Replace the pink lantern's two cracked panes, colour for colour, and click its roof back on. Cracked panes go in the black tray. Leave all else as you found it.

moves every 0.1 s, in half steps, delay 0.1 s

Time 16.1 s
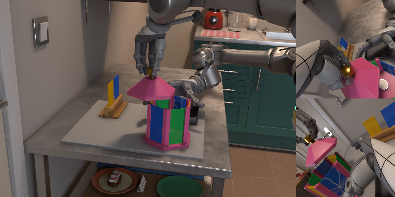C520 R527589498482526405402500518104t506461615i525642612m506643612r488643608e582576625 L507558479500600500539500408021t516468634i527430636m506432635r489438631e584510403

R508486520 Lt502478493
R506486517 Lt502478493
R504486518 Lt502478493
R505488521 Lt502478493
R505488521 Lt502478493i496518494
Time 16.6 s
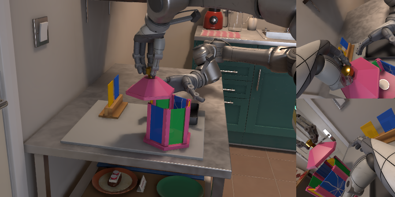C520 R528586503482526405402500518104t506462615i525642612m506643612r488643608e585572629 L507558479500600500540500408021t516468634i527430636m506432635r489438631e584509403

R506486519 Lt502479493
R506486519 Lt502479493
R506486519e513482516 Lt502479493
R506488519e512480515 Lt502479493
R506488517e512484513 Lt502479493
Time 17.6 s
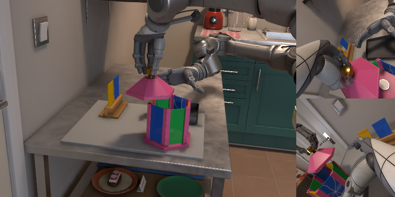C520 R529582510482526405402500518104t506462615i525642612m506643612r488643608e590567634 L507558479500600500540500408021t516468634i527430636m506432635r489438631e584509403

R504498495 L507498492500498500500t502479493 B501500497
R507498486500498500500 L513498483t502479493 B503501493
R511498476500494500500 L518496475500496500500t502479493 B505502488
R513498471500492500500 L519496466500494500500t502479493 B506502484
R514498467500492500500 L523498460500492500500t502479493i496519493 B507502481
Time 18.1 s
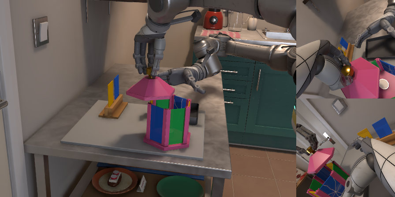C520 R529582509483526405402500518104t506462615i525642612m506643612r488643608e590567634 L507558479500600500539500408021t516468634i527430636m506432635r489438631e583510400

R517498466500492500500 L526498458500492500500t502479493 B507502480
R515498465500492500500 L527496461500492500500t502479493 B507502480
R514498469500494500500 L522496463498492499500t502479493 B506502481
R512498473500494500500 L520498469498494499500t502479493 B505502484
R511500483e489496490 L515498478500496500500t502479493 B504501489
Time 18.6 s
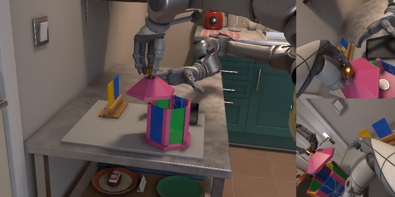C520 R529581510482526405402500519104t506462615i525642612m506643612r488643608e591568634 L507558479500600500540500408021t516468634i527430636m506432635r489438631e579512396

R508498490 L510498489500498500500t502479493 B503500494
L505496498t502479493
Lt502479493
L504496501t502479493
Lt502479493
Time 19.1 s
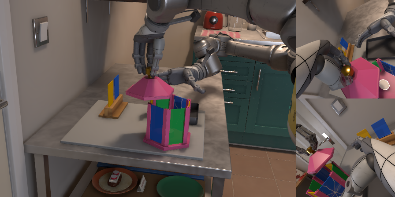C520 R529581510482526405402500519104t506462615i525642612m506643612r488643608e590567634 L507558479500600500539500408021t516468634i527430636m506432635r489438631e578512396

Lt502479493
Lt502479493
Lt502479493
Lt502479493
Lt502479493
Lt502479493
L499496502t502479493
L478496501t503479493
L453494500t503479493
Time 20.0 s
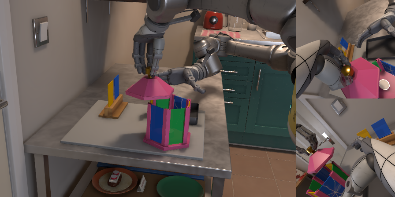C520 R529581510482526405402500519104t506462615i525642612m506643612r488643608e590567634 L506558479500600500539500408021t516468634i527430636m506432635r489438631e578512396

L422500497t503479493
L407508498t503479493
L416534497t503479493
L439560499t503479493
L468580499t503479493
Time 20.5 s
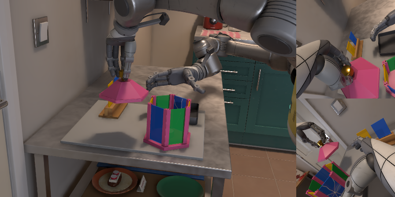C520 R529582510482526405402500519104t506462615i525642612m506643612r488643608e590567634 L485565479501600500539500408021t516468634i527430636m506432635r489438631e566514408

L490588498t503479493m501505498
L500592500t503479493
L502590501t503479493
L504578501t503479493
L504562499t503479493
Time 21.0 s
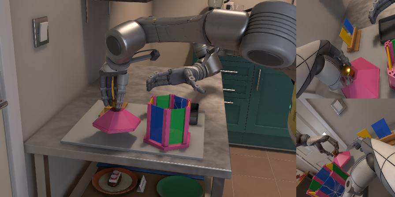C520 R529581510482526405402500519104t506462615i525642612m506643612r488643608e590567634 L483588478500600500539500408021t516468634i527430636m506432635r489438631e562520408

L504544499t503479493
L504530501t502484495i497515495m501504498
L504516501t501495499i499505499m500501500
Lt500501500i500499500m500499500
Lr500499500
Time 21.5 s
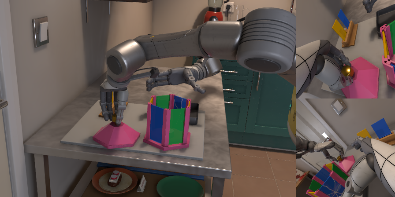C520 R529581510482526405402500519104t506462615i525642612m506643612r488643608e590567634 L483595478500600500539500408023t515470634i527430636m506432635r489438631e561522407

Li500499500m500499500r500498500
Lt500500499i500499500m500499500
Lt500502500i500497500m500496500r500496500
Lt499506500i499493499m500492500r500491500
Lt499509500i498491499m500489500r500489500
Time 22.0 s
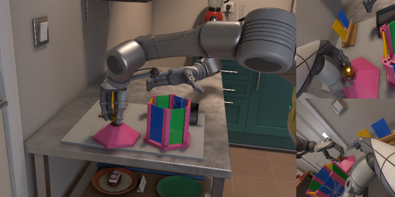C520 R529581510482526405402500519104t506462615i525642612m506643612r488643608e590567634 L483596478500600500539500408030t515472634i527426636m506427635r489433631e561522407

Lt499506500i498494500m500493500r500488500
Li499498500r500491500
hold
hold
hold
Rt500499500i500499501
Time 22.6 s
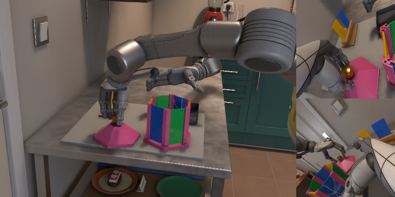C520 R529581510482526405402500519104t506462615i525642612m506643612r488643608e590567634 L483596478500600500539500408042t514478634i525420635m506420635r489420631e561522407

Rt500505505i501493509m500496505r500491506
Rt501514511i501485515m500487513r498453514
Rt502524516i501477519m500480518r499414493
Rt502522513i500479514m500480516r501415463
Rt502516507i500484508m500481511r502449452
Ri500491504
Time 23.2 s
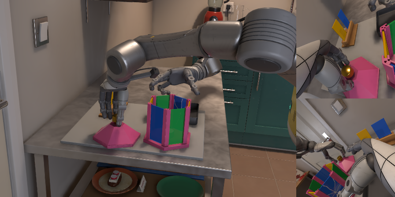C520 R529581510482526405402500519104t508482630i526621631m506624630r487559605e590567634 L483596478500600500539500408042t514478634i525420635m506420635r489420631e561522407

hold
Rr500499496
R505490491504500499500 L504486501
R509474476511500500500 L504464501
R512464462520500499500t500503501i500499500m500496500 L504442495
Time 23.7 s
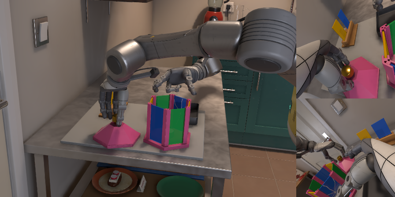C520 R529580509482528406402500519104t509490633i525611635m506613635r489543572e589564632 L483594479500600500539500408042t514478634i525420635m506420635r489420631e562521407

R512464455527500495500t501507501i500495500m500492500 L507428486
R511472457534502493500t501510501i500492500m500489500 L517428466500506500500
R511478464538502495500t501509501i500495499m500489501 L526436441500514500500
R509484469538500495500t501506500m500489500 L533450421500522500500
R508488471538500495500i500496499m500489500e489412436 L537458409500524500500
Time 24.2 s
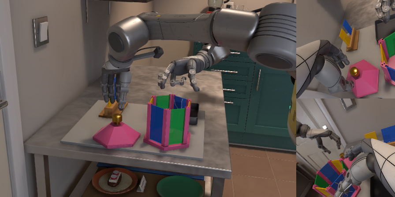C520 R531575499483553417402499520083t510501636i525601636m506600635r489543571e582539618 L487578469500600500534500406042t514478634i525420635m506420635r489420631e568520399

R507492470538500495500t498488498i500493500m500489500e491420433 L541462406498524499500
R509492469538500495500i500490500m501489500e490428428 L541464404498522499500
R509492469536502494500i500490500m501489500 L541464406498522499500
R509492469536502494500i500491499m500489500 L540466404499522497500e527504472
R507496469538500495500i500491500m500489500 L539466406499524497500
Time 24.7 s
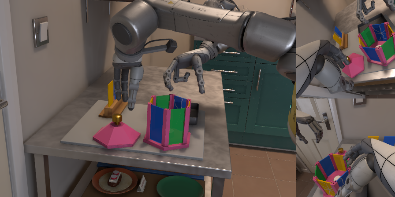C520 R533574492486578439402498520079t509491633i525589636m507582635r489543571e580521600 L496569445499600500514500401042t514478634i525420635m506420635r489420631e578524386

R507494469538500495500i501490500m500489500 L537466411499522497500
R508494467538500495500i501489500m500495500 L532472424498518499500
R510496467536500496500i500489500m500495500 L525478443498514499500
R510496467536502496500t500502501i500495500m500499500 L517486466498510499500
R507496469536502494500t501510502i499499499m500496499r500500499 L509492486
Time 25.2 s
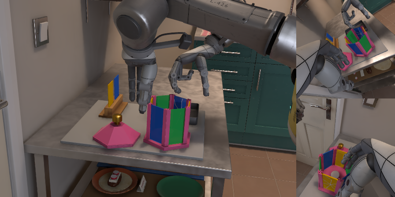C520 R535574484490594467402496519065t509490633i526573636m507571635r489543571e579511578 L503562425499600500498500400042t514478634i525420635m506420635r489420631e582526381

R507496469536500494500t501504501i500498500m500499500r501500500
R509498469536500496500t501505500i500495500m500498500
R510498474530500498500t501504499i500496500
R508498479522500497500t501508500i500496500
R504498489513500498500t502510500
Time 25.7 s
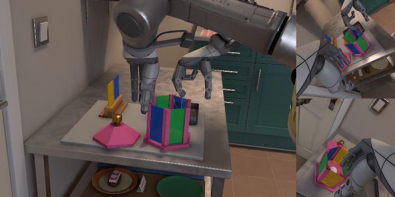C520 R536574478494600497402495518053t510500634i525569635m507568635r490543571e581507558 L504562424500600500497500400042t514478634i525420635m506420635r489420631e582526381

Rt502510500i500499500
Rt502511500
Rt502511500
Rt502511500
Rt502511500
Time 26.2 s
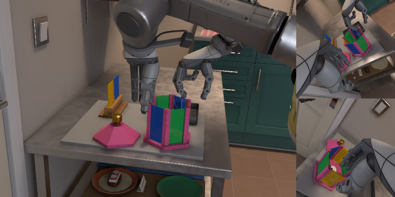C520 R536574477495600501402495518036t513516634i525567635m507568635r490543571e581507556 L504562424500600500497500400042t514478634i525420635m506420635r489420631e582526381

Rt502511500
Rt502511500
Rt500504500i500498500m500498500
Ri501500500m499500500
R502514501t500502500i500501500m500501500
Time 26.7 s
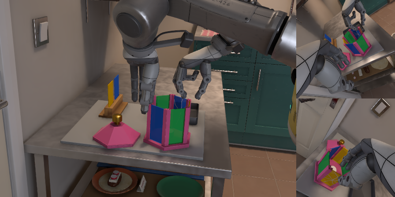C520 R536574477495600501402495518022t515529634i525567635m507567635r490543571e581507556 L504562424500600500497500400042t514478634i525420635m506420635r489420631e582526381

R502536501i499500500m500500499
R502548501t501513497i499494498m500494498r499501498
R501546503t500502500i501500500m500500501r499500500
R503530503t500504499i500499500m500499500
Rt499497501i500504501m500504501r500500501
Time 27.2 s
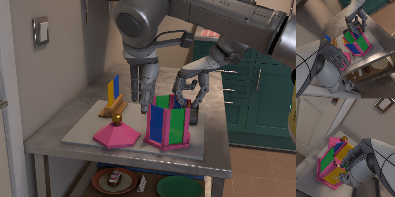C520 R536583477495600501402495518011t516537633i525564634m507564634r489544570e579511555 L504562424500600500497500400042t514478634i525420635m506420635r489420631e582526381

hold
Ri500500501m500500501
R502498501t500502500i500496500m500496500
Rt501504501i500495500m500495500
Ri500494500m500495500
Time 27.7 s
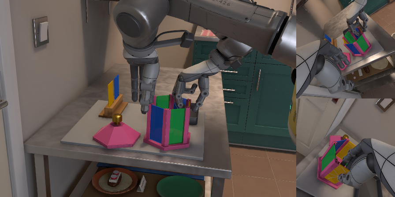C520 R536584477495600501402495518016t516534634i525566636m507566636r489544571e578511555 L504562424500600500497500400042t514478634i525420635m506420635r489420631e582526381

Rt501504500i500495500m500495500
Rt501505500i500494500m500495500
Rt501505500i500494500m500495500
Rt501504500m500495500
Ri500499499m500499500
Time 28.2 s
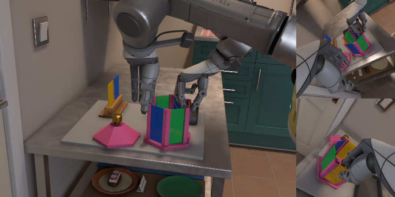C520 R536584477495600501402495518001t517541635i526558636m507558636r489544571e578511555 L504562424500600500497500400042t514478634i525420635m506420635r489420631e582526381

Rt501509496i499494497m500496497r500500499
Rt502520492i497489496m499492495r500500497
Rt503528487i496484493m499487492
Rt503527488r500500497
R502496501t503527488r500500497
